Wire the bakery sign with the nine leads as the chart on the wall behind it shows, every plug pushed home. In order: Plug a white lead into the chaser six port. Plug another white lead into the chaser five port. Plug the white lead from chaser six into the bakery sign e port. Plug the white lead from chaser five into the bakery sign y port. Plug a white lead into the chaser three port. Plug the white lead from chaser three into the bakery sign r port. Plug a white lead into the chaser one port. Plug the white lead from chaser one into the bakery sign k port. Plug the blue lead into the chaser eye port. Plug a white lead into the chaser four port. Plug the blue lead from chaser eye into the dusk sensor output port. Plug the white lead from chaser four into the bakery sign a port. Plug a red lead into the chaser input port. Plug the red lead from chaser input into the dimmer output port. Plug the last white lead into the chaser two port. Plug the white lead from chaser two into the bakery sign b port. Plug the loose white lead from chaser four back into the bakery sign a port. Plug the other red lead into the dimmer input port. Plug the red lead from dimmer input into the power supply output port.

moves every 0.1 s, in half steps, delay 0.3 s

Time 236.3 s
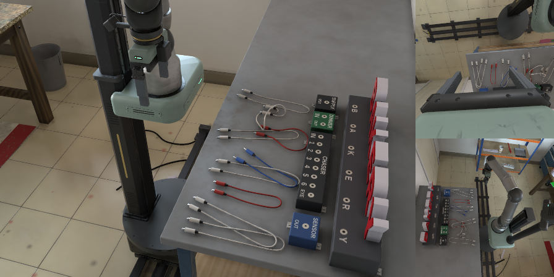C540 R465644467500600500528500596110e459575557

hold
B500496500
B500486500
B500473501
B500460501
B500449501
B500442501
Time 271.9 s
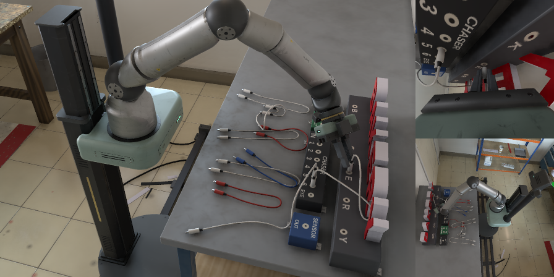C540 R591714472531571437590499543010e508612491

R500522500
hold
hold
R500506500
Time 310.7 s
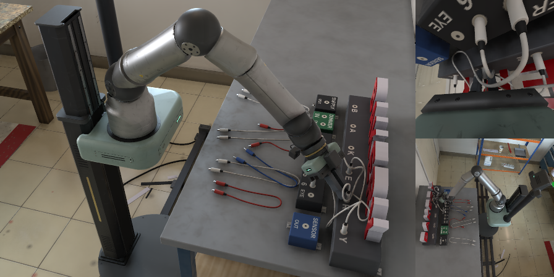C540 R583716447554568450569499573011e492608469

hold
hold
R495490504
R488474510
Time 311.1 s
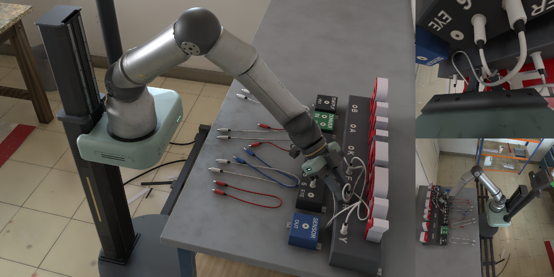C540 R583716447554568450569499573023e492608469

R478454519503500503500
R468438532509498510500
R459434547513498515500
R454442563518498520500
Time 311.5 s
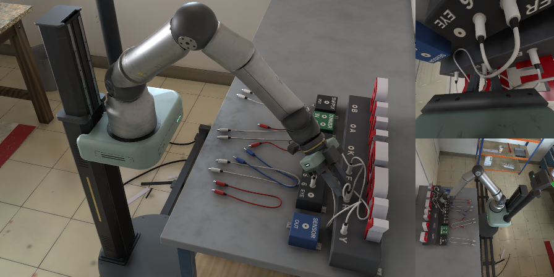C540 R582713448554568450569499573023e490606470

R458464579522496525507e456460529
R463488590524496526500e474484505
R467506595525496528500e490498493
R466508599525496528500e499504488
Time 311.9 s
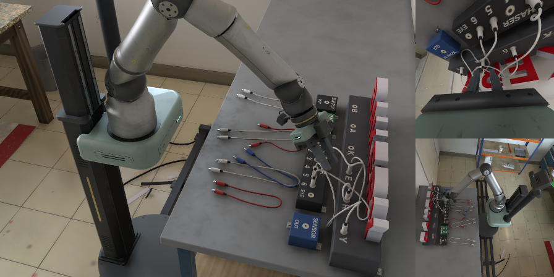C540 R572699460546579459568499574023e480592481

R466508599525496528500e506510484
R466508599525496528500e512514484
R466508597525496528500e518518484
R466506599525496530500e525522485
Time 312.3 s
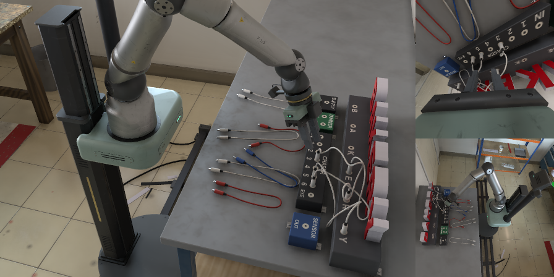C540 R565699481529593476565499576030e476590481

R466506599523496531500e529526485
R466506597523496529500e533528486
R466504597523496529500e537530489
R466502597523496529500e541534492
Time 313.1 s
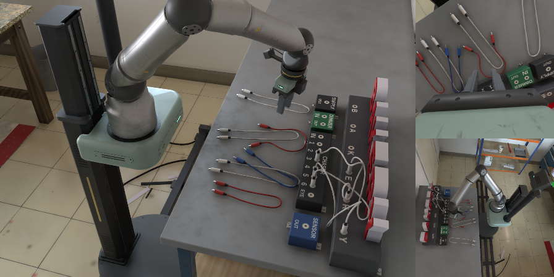C540 R550701524487599510561500579030e488600477

R466528597520496526500
R469536594517498524500
R470544590517498522500
R469548588516498520500e558570521
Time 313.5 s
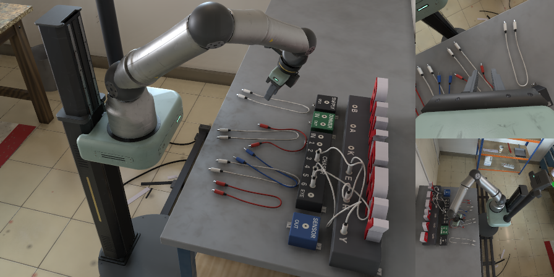C540 R542704546466591524559500581030e499609478

R470548585514498519500e555572526
R472548583514498519500
R476542569511498516500
R485530548508498512500
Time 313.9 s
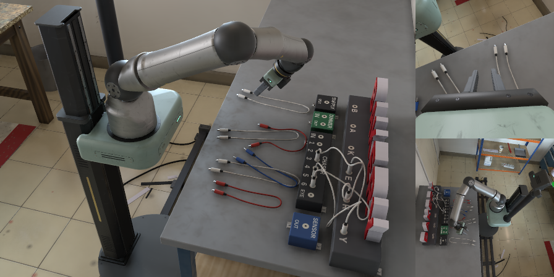C540 R535714566451580534557500582030e512623482

R490518530506500507500
R494510516
R498504507502500501500
hold
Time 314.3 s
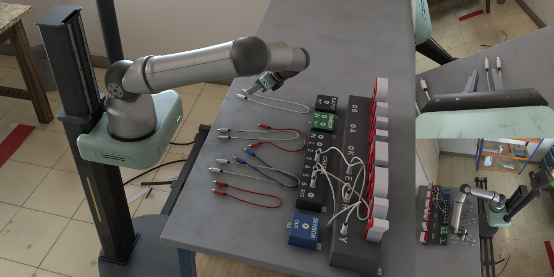C540 R531721579442572538556501583030e521636489

hold
R500498500
hold
R495506504500500500491
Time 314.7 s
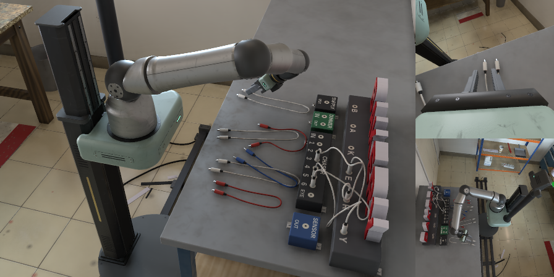C540 R530723581441570540556500583030e522638490

R484516511
R476524517
R472532518500502500500e506512507
R475532515e508518506
R484528509e507518504
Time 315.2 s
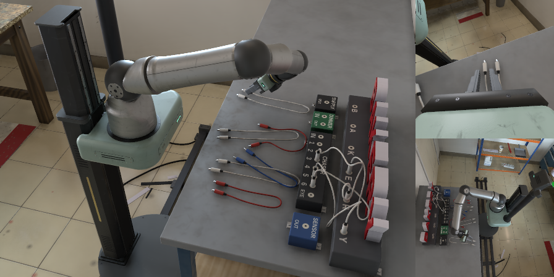C540 R528724582441570540556500583021e523639491

R495522506e506512505
R499512502e503508503
R500506500
hold
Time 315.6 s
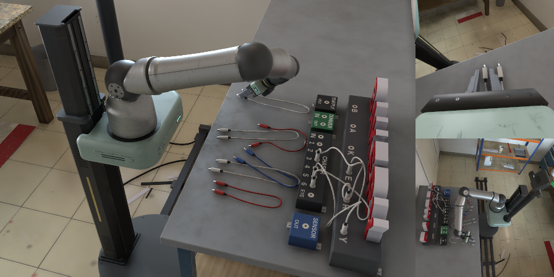C540 R524730585441570540556500583021e524642492

R500500500499500498479
hold
R500500500500500500500
hold
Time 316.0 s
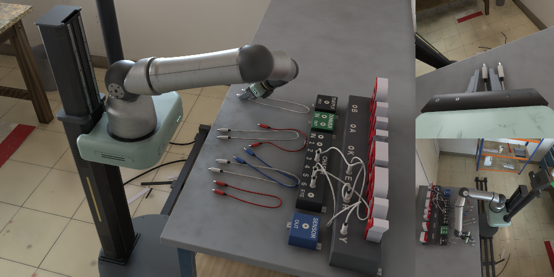C540 R523733585441570540556500583021e525643492

hold
hold
R503480497497500497500
R509460493493502491500
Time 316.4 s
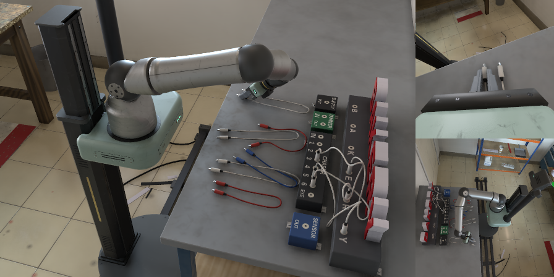C540 R523732585442571540557500583010e525643492

R517444480489504484500
R526440468484506480500e461414495
R532454451480506474500
R537476441480506473500
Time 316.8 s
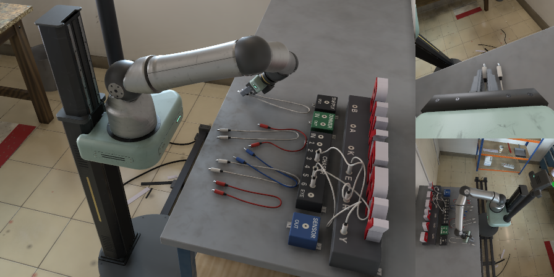C540 R525727584446575538557500582010e523637493

R538484437480506473500
R539486435478506473500
R539486435475508472500
R539486435475508472500e454442515
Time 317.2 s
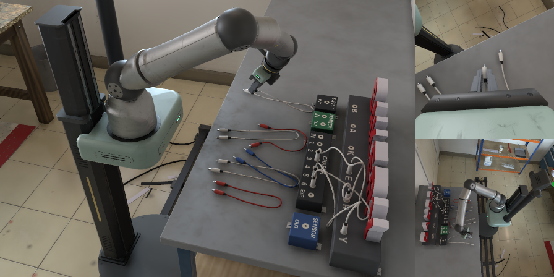C540 R532718573463588529561500579010e514619492

R538484435478506473500
R539484433476506474500
R539482435476508474500
R538482435476508474500
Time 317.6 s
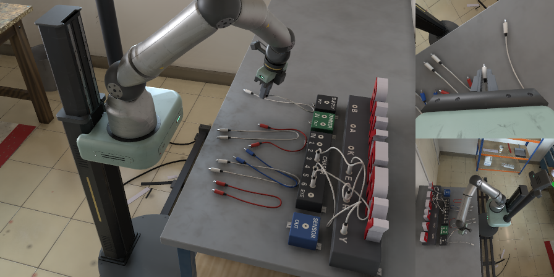C540 R541715558484598514566500575010e504605495

R537482433474506474500
R538480435474506474500
R538480435474508476500e476478526
R539480433474508476500e484484523
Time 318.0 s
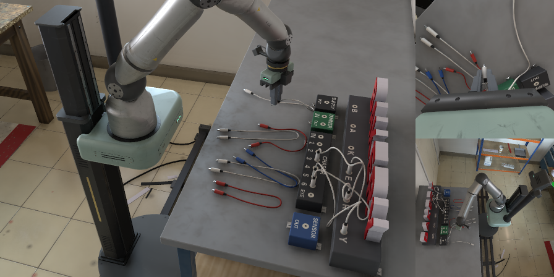C540 R548712545502600499569500572010e495595500

R539482433472508477500e489488526
R542482436472506475500e493492527
R546486437472506475500e505502524
R549492440472508477500
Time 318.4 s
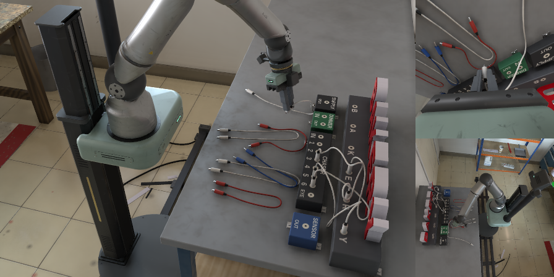C540 R558707529522595476574500568010e489590506

R557500444473508479500
R558510450473506479500
R547528461481504485500
R533546478489502491500
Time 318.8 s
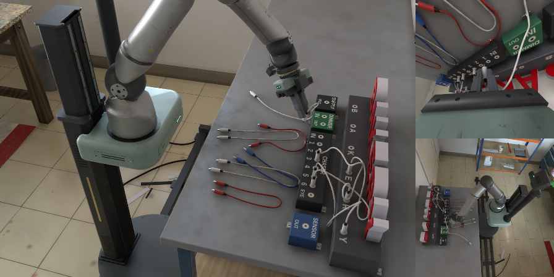C540 R568704515536583456577500563010e490591511

R518550489494502495500
R509542495
R502526499
R500514500
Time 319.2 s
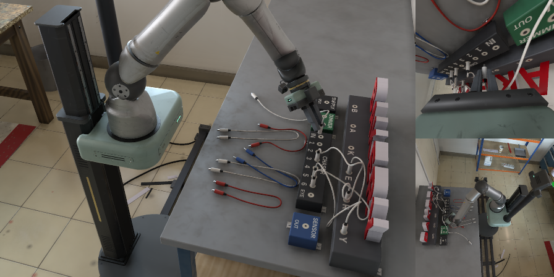C540 R577710508542573446579500561010e500598514

hold
R500502500
hold
hold
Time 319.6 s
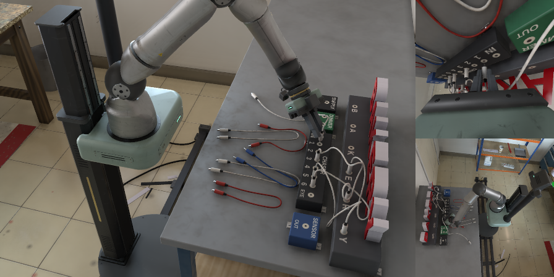C540 R578716508542572445579500561010e504602515

R500504500498500499500
R500510500497500497500
R500514500
R500514500
R501516502
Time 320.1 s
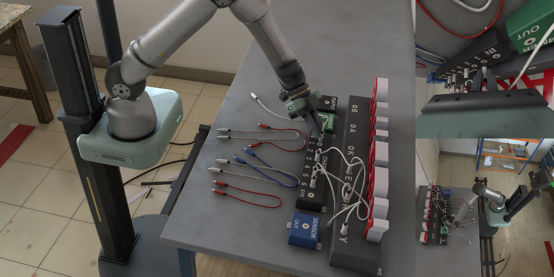C540 R578717508543571445579500561010e505602515

R500520500
R500520500
R500520500
R500516500
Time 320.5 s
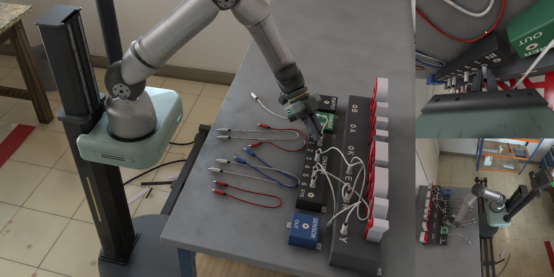C540 R578720508543571444579500561010e506604516

R500514500
R500506500
R500500500
R500498500
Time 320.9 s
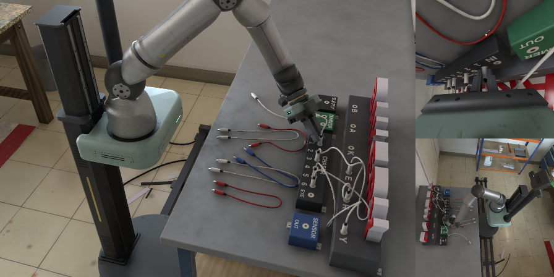C540 R578721508544570443579500561010e508605517

hold
hold
R500498500500500500514
R500498500500500500513
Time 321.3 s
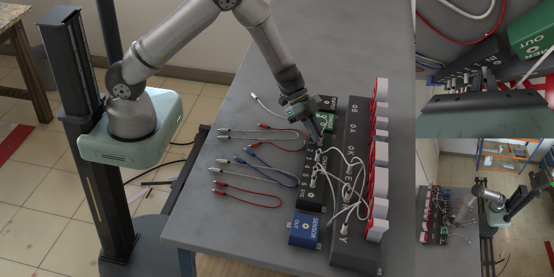C540 R578721508543571444579500561010e507605516

hold
hold
R495492506
R489474513
R479454527506500505500
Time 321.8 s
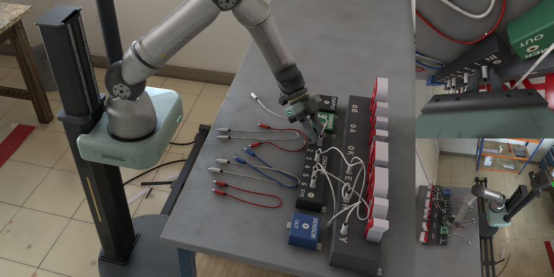C540 R578720508543571444579500561023e507605516

R467440543511502509500e452454491
R461446553519504515507
R462466557526504519500
R466486556529504521500
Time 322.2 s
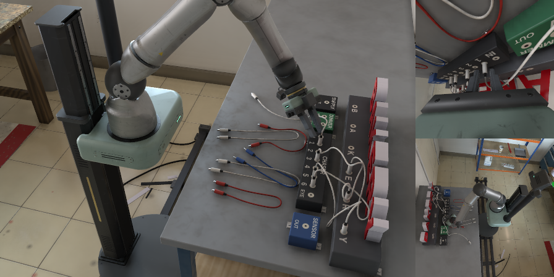C540 R576715511542573446579500561023e503600517

R469502551529506523500
R474508547531506522500
R474508547531506522500
R472508548531504522500
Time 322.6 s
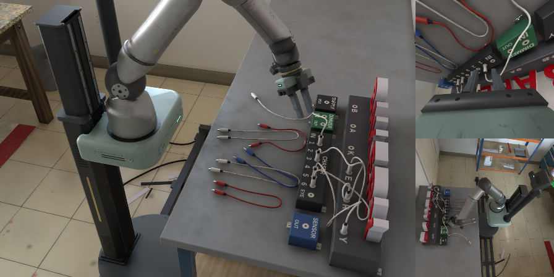C540 R567707523531586459581500559030e494593513

R475508549531504520500
R475508549533506520500e514518456
R473506550533506520500
R474506547533504520500
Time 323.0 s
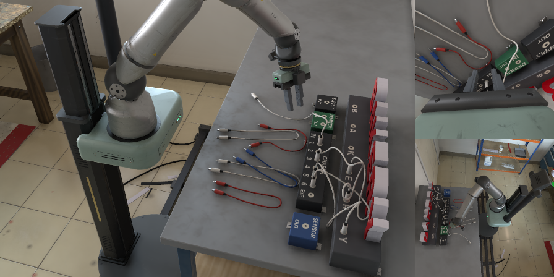C540 R561708534514597479583500556030e495594507

R475504549533504520500
R475504549533506520500
R473504549533506520500
R473508551533504520500
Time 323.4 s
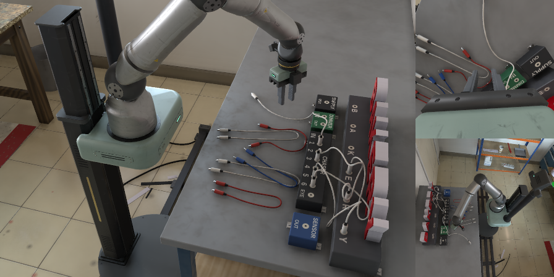C540 R555709545499600502585499552030e497598498

R473512551532504518500
R472518554532504518500e528556454
R470524556532504518500e533566455
R471532558532506518500
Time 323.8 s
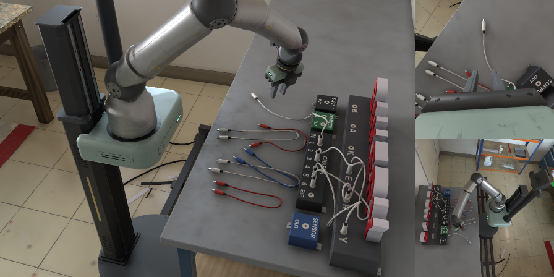C540 R549710556485595526587500549030e502605490

R470538561534506517500
R473538551529504515500
R479528537520502511500
R486516525512502505500
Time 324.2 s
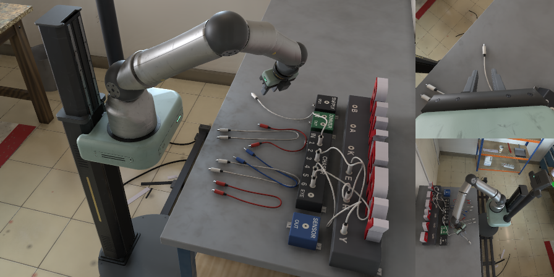C540 R543716568475583549589500546030e509618481

R494508514507502502500
R497504505
hold
hold
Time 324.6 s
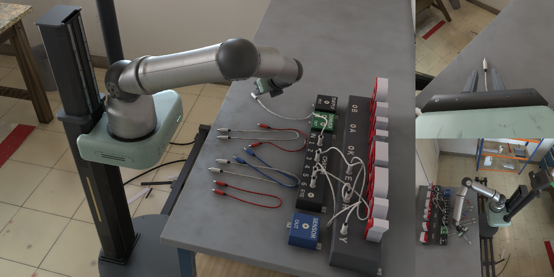C540 R538722577469572562590500544030e514631477

hold
R495510512502500499491
R490522524
R488530531500500500500
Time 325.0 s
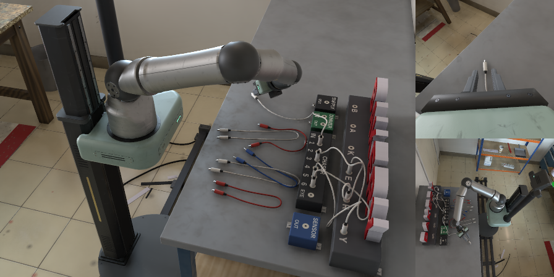C540 R538722578469571563590500544030e514632476

R486534531
R490532522
R495524510e510520505
R497516503
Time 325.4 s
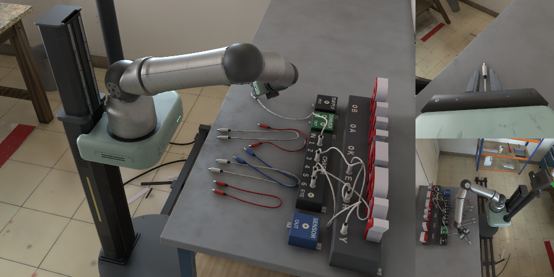C540 R536727583469571564590500544021e517635479

R501508502
hold
R500502500
R499502498500500500479
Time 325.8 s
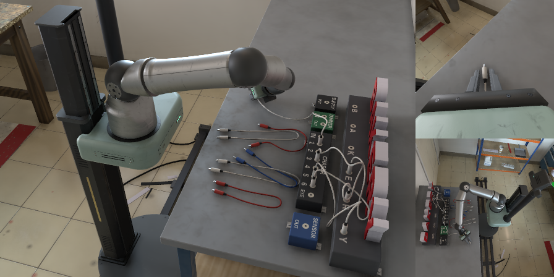C540 R535732585469571564590500544021e519639481

R500500500
hold
hold
hold
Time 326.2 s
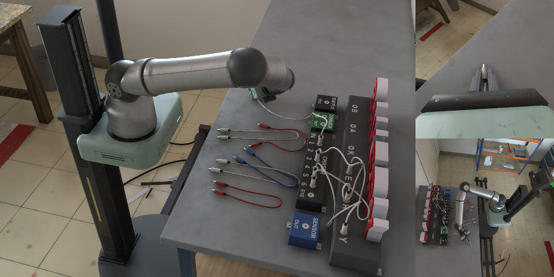C540 R535732585469571564590500544013e520639481

hold
R501482496496496499500
R503460489491490496500
R504444478485484492500
R507438467482478488500
R511450453482476488500e474442512
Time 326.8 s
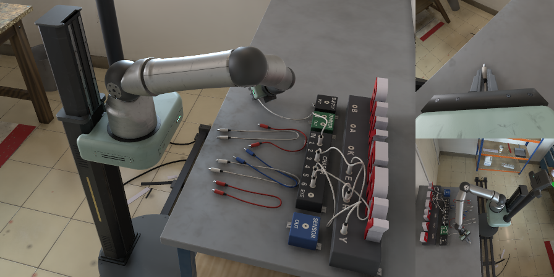C540 R535731585469571563590500545011e519637482

R515466444480474487500e477456507
R517474437479474485500
R517476437481474485500
R517476437482474482500
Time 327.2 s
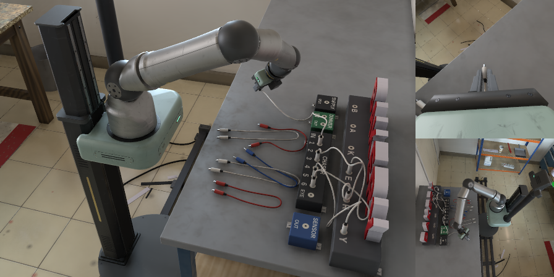C540 R537719578467581548582499557011e514623486

R517476437482474482500
R518476439482474482500
R520476438484474482500e470468498
R520476438486474479500e467468493
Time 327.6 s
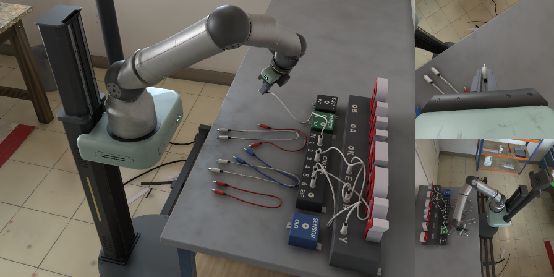C540 R540713564470590530569499572011e508614487

R520474438488474479500e465466493
R520474438488474479500e460466493
R520474440488476479500e460468491
R520474440489476476500
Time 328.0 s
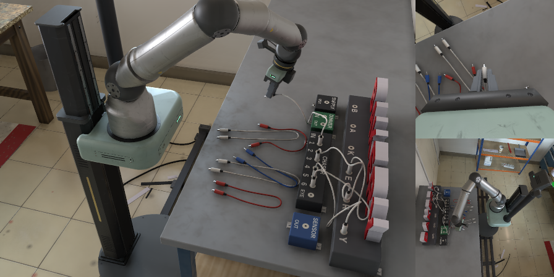C540 R544709552477596515555500583011e501606487

R521474442491474476500
R523474441491474477500
R523474441493474477500
R523472441495474476500
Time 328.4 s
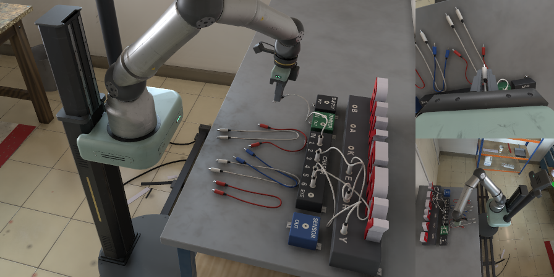C540 R549702536495600502536500593011e492599484

R521472442495476474500e448482478
R521472444497476476500e449486473
R523472443499474475500e448488471
R526474447499474475500e455496467
